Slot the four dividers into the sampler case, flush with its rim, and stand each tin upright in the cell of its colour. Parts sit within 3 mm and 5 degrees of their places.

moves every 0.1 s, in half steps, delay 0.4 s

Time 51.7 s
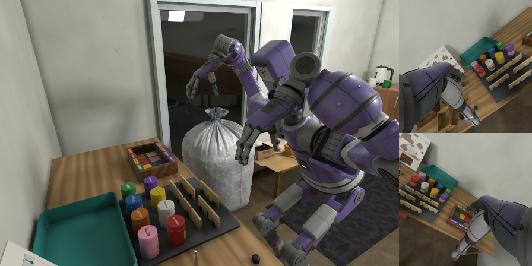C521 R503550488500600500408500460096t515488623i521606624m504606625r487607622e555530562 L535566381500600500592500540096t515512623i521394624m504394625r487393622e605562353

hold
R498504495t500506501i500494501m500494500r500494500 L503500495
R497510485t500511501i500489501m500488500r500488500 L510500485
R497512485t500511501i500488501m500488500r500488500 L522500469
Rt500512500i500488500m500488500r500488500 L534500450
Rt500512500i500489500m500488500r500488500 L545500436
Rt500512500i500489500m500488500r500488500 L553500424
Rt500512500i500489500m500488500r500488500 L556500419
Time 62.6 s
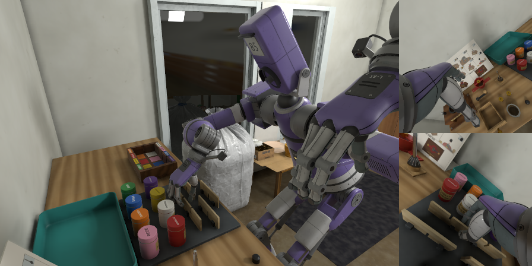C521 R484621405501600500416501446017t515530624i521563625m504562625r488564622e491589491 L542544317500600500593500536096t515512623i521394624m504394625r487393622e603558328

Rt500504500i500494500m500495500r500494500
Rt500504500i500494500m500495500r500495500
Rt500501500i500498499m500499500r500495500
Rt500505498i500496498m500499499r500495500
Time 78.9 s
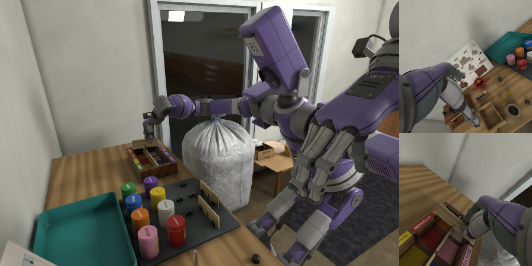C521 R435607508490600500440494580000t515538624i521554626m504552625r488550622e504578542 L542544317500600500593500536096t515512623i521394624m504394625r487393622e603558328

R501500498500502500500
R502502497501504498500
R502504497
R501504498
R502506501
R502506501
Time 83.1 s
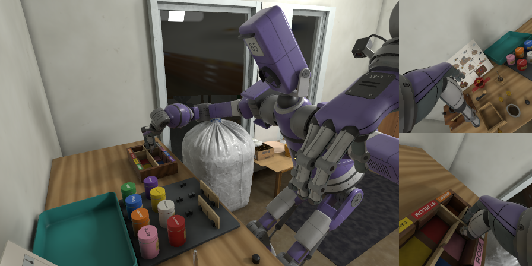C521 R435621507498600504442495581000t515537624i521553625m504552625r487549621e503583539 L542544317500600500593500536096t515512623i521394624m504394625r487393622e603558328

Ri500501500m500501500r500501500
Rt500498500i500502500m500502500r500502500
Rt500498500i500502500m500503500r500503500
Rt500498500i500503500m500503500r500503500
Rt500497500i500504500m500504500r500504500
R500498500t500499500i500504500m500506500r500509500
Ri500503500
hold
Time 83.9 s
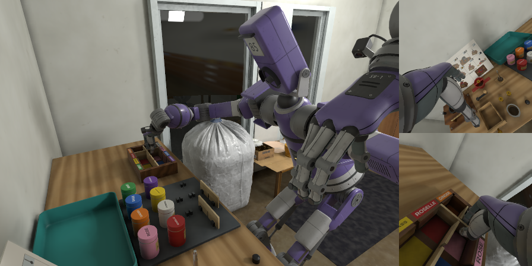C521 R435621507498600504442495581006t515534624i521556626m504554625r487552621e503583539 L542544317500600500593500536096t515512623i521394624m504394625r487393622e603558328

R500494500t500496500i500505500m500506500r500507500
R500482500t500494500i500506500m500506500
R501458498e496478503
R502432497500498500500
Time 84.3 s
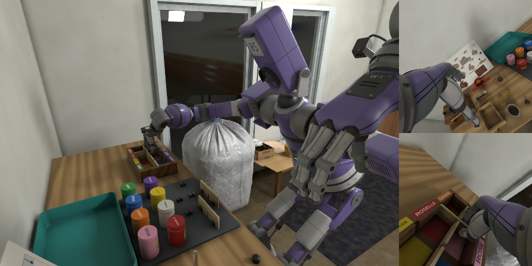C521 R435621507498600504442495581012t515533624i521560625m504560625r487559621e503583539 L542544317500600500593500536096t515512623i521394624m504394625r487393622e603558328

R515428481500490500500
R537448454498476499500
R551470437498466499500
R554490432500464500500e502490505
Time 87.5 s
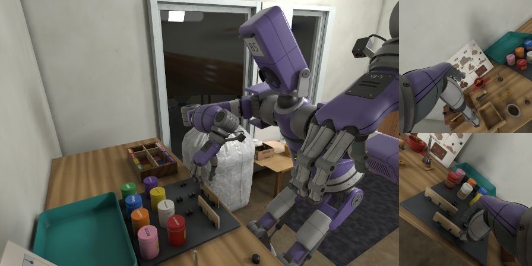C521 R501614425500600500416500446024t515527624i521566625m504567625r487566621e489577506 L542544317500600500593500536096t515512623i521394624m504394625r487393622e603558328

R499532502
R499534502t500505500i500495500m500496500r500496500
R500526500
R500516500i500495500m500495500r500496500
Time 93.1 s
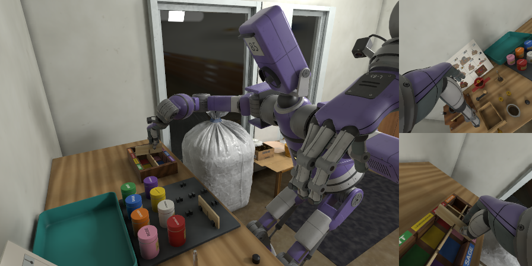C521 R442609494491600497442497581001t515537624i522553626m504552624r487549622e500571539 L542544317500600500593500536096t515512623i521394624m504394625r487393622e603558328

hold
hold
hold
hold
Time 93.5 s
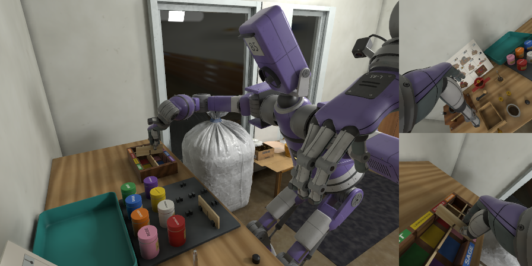C521 R443610494490600497442497581001t515537624i522553626m504552624r487549622e501571539 L542544317500600500593500536096t515512623i521394624m504394625r487393622e603558328

R500500500499500497500
R500502500501500494500
R498506499505500491500
R497508498505500491500
R497508498504500493500
R498508499503500495500
R498510499
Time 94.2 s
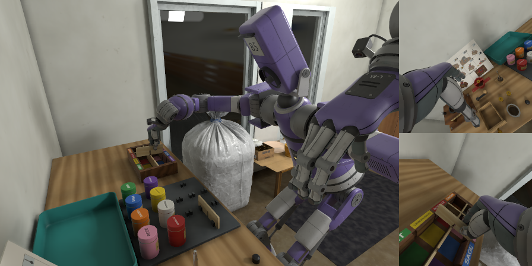C521 R443611494493600498442498581000t516537624i522553626m504552624r487549622e500571539 L542544317500600500593500536096t515512623i521394624m504394625r487393622e603558328

R500512500
R500510500
R500510500
R500510500
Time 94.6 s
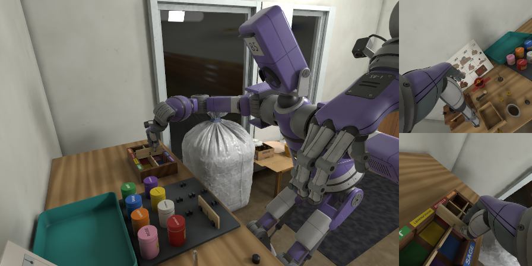C521 R442613494498600501442499581000t516537624i522553626m504552624r487549622e499571536 L542544317500600500593500536096t515512623i521394624m504394625r487393622e603558328

R500510500
R500510500t500513495m500499500r500498499
R500510500
R500510500
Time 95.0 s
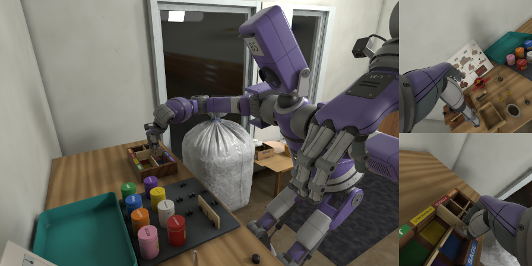C521 R442615494499600501442499581001t515537624i522553626m504552624r487549622e499572536 L542544317500600500593500536096t515512623i521394624m504394625r487393622e603558328

R500512500
R500512500e501494503
R500510500e501494503
R500508500e500502500
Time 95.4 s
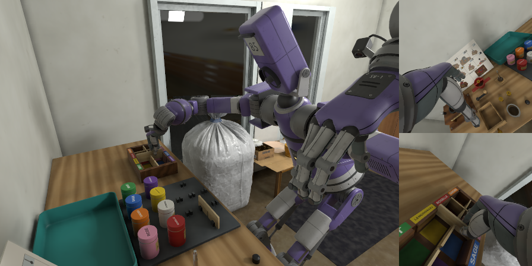C521 R442617494498600501442498581000t515537624i522553626m504552624r487549622e499573536 L542544317500600500593500536096t515512623i521394624m504394625r487393622e603558328

R500510500
R500510500
R500508500
hold
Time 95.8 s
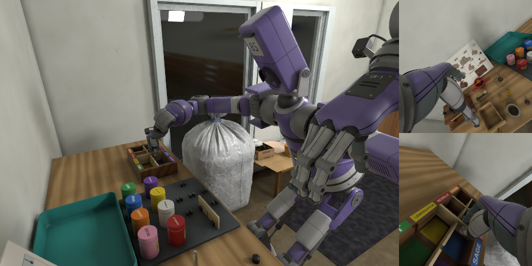C521 R442620494498600501442498581000t515537624i522553626m504552624r487549622e499573536 L542544317500600500593500536096t515512623i521394624m504394625r487393622e603558328

hold
Rt500507498i499495498r501499499
Rt500500501i500499500m500499500r500500501
Rt500499500i500501500m500501500r500501500
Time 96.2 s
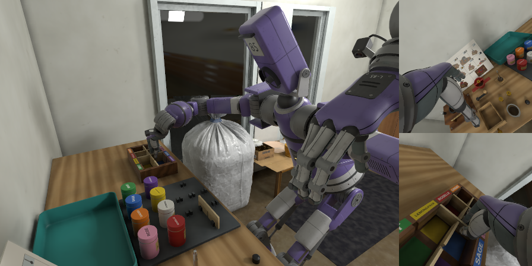C521 R442621494498600501442498581000t515537624i522553626m504552624r487549622e499574536 L542544317500600500593500536096t515512623i521394624m504394625r487393622e603558328

Rt500499500i500502500m500502500r500502500
Rt500498499i500503500m500503500r500503499
R500500500t500498499i500503500m500504500r500503500
Rt500496500i500504500m500504500r500504500
Rt500498500i500506499m500505500r500508500
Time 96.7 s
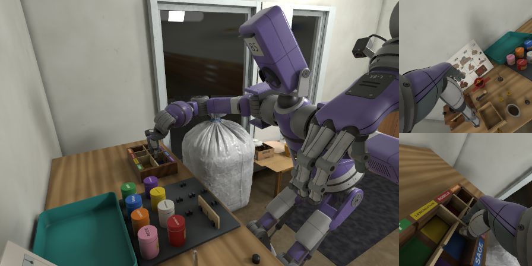C521 R442621494498600501442498581003t515535625i522554626m504552624r487549622e499574536 L542544317500600500593500536096t515512623i521394624m504394625r487393622e603558328

Rt500500501i500504499m500504501r500508500
Rt500501500
R500492500t500496500i500505500m500506501r500508500
R500482500t500495500i500505500m500506500
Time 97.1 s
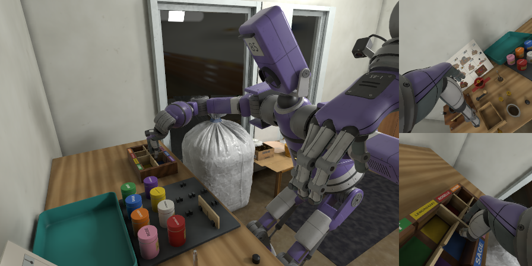C521 R442621494498600501442499581010t515532624i521558626m504557624r487554621e499574536 L542544317500600500593500536096t515512623i521394624m504394625r487393622e603558328

R501460498m500505500
R502432497
R513426477500490500500e494464494
R531448448500476500500e493454492
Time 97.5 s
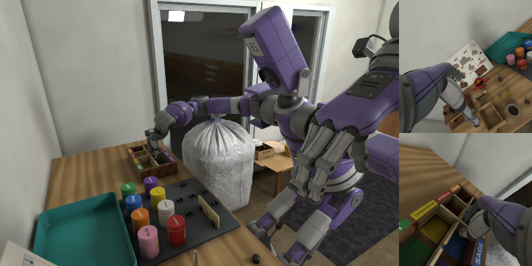C521 R442620494498600501442498581017t515531624i521563625m504563625r487564621e499573536 L542544317500600500593500536096t515512623i521394624m504394625r487393622e603558328

R543470430500466500500e495458493
R548488421498464499500e491468484
R549498420499462497500e488480477
R549502420501462498500e487488474 Le502500501
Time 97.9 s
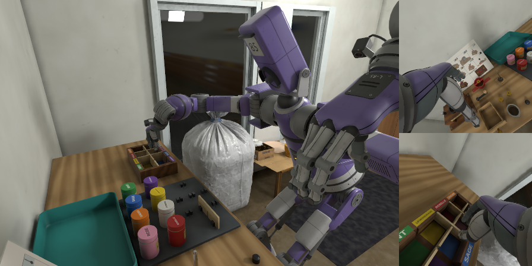C521 R443609492498600500439499579023t515528624i521566625m504566625r487566621e498569536 L542544317500600500593500536096t515512623i521394624m504394625r487393622e603558328

R548500421500462500500
R548500421498462499500
R550502418499462497500
R549500420499464497500e483494456
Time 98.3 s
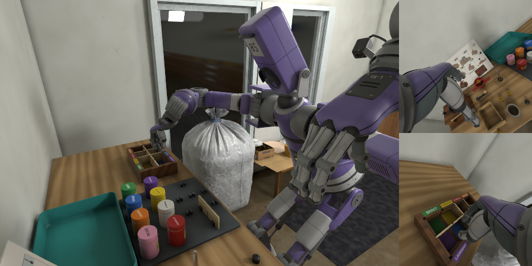C521 R454605476498600500420499561023t515528624i521566625m504566625r487566621e496562532 L542544317500600500593500536096t515512623i521394624m504394625r487393622e602559328

R549500420500462500500e484492455
R549500420500462500500e484498450
R548500421499464497500e486498451
R547500419499462497500e488494448
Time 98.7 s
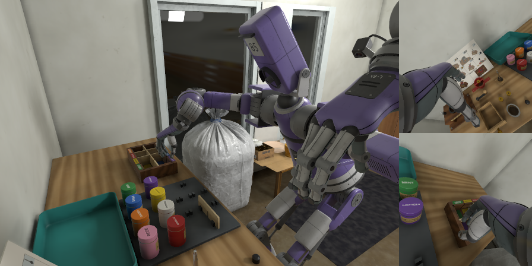C521 R464605458499600500407499535023t515528624i521566625m504566625r487566621e493561525 L542544317500600500593500536096t515512623i521394624m504394625r487393622e603558328

R547500419500462500500
R549500420500462500500
R549500420498462499500
R549500420498462499500e496494445
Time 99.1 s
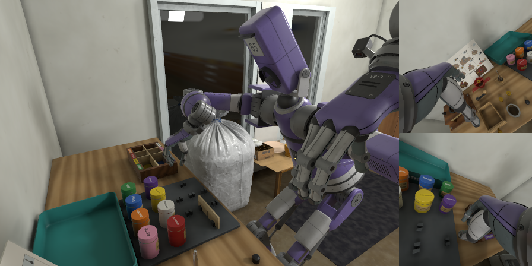C521 R475605441499600500400499508023t515528624i521566625m504566625r487566621e490560514 L542544317500600500593500536096t515512623i521394624m504394625r487393622e603558328

R549500420500462500500
R549500420500462500500
R541512429498466499500
R534530443498474499500
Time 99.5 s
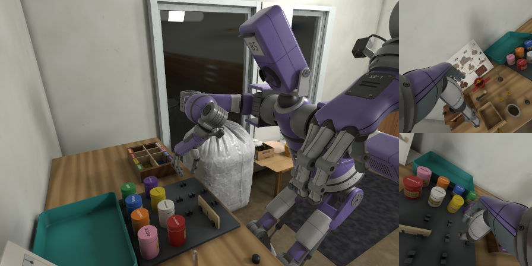C521 R486605423500600500402500479023t515528624i521566625m504566625r487566621e488560501 L542544317500600500593500536096t515512623i521394624m504394625r487393622e603558328

R522540464500484500500
R510538485500492500500
R501526498
hold
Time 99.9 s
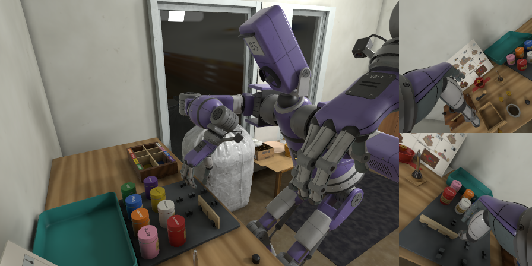C521 R497606406500600500412500453023t515528624i521566625m504566625r487566621e488560488 L542544317500600500593500536096t515512623i521394624m504394625r487393622e603558328

hold
R500500500
hold
R500504500e499494502
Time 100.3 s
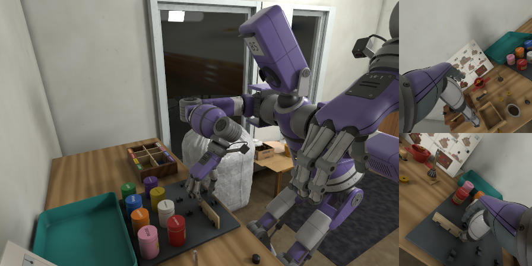C521 R500613402500600500416500446023t515528624i521566625m504566625r487566621e488565484 L542544317500600500593500536096t515512623i521394624m504394625r487393622e603558328

R501510503
R501520503
R500532500
R500532500t500506500i500496500m500495500r500495500
R500526500
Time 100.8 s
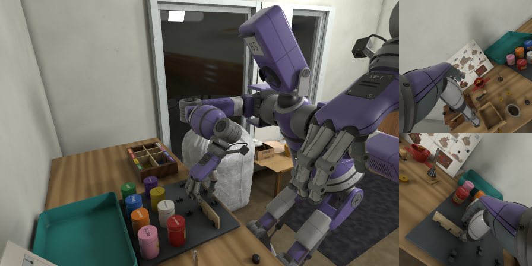C521 R499614402500600500416500446023t515528624i521566625m504566625r487566621e488565484 L542544317500600500593500536096t515512623i521394624m504394625r487393622e603558328

R500514500i500495500m500495500
R500506500t500505500i500495500m500495500r500495500
Rt500504500i500495500m500495500r500495500
Rt500504500i500495500m500495500r500495500
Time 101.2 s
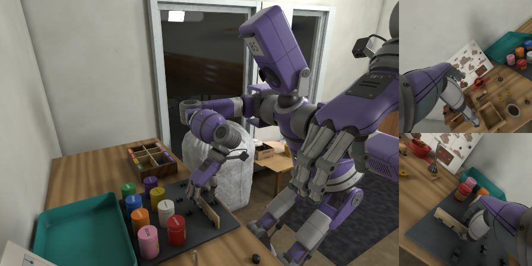C521 R500620402500600500416500446022t515529624i521565625m504565625r487566621e488568484 L542544317500600500593500536096t515512623i521394624m504394625r487393622e603558328

Rt500505500i500495500m500495500r500495500
Ri500495500m500495500r500495500
Rt500501500i499497500m500497500r500495500
Rt500506498i499497499m500499499r500496500
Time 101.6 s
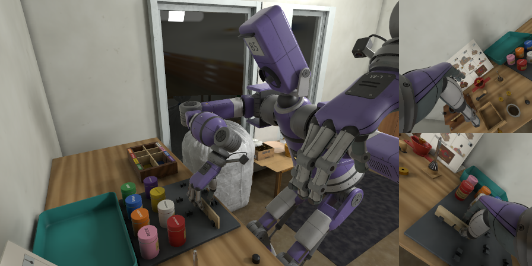C521 R500622402500600500416500446008t515535625i521559625m504558625r487559621e488569484 L542544317500600500593500536096t515512623i521394624m504394625r487393622e603558328

Rt501512495i499495497m501499498
Rt501516494i500493497m501498498
Rr501497499
R500492500i499492497m500496499r501496498
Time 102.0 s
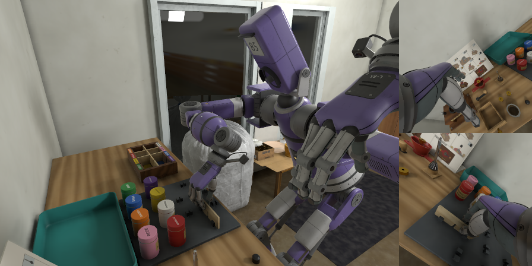C521 R500622402500600500416500446002t515537625i521555626m504554626r487553622e488569484 L542544317500600500593500536096t515512623i521394624m504394625r487393622e603558328

R500480500i499492497
R500458500
R497434501r501497499e499458502
R491424513498506499500e498452515
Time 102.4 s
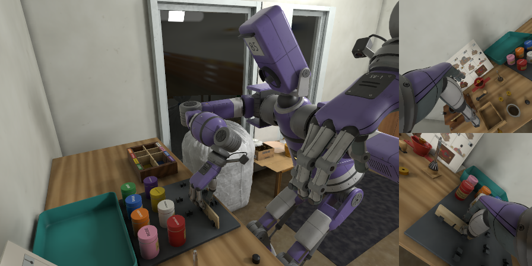C521 R500622402500600500416500446001t516539624i521555625m504554625r487552622e488569484 L542544317500600500593500536096t515512623i521394624m504394625r487393622e603558328

R478430536498518499500e499462527
R467448555497530501500e498472540
R461476563497534501500e499490543
R457492565497536501500e500498546
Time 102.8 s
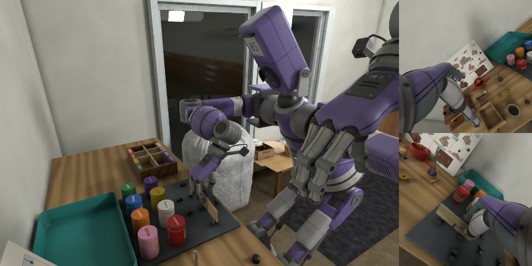C521 R499613402500600500416500446000t516539624i521555625m504553625r487550621e488564485 L542544317500600500593500536096t515512623i521394624m504394625r487393622e603558328

R458500568500538500500e500498550
R458500568499538502500
R458502568499538502500
R456502567499536502500e505496549
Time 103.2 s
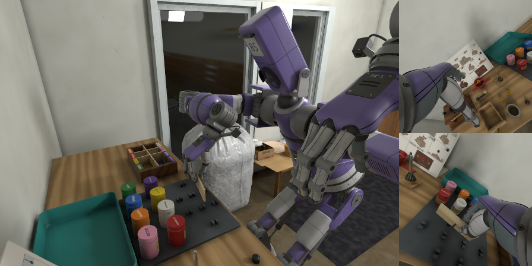C521 R493602412499600498407499463000t516539624i521555625m504553625r488551622e488558493 L542544317500600500593500536096t515512623i521394624m504394625r487393622e603558328

R456500567499536502500e509478546
R458500568499538502500e511472543
R458500568499538502500e513472546
R459500566499536502500e513482539
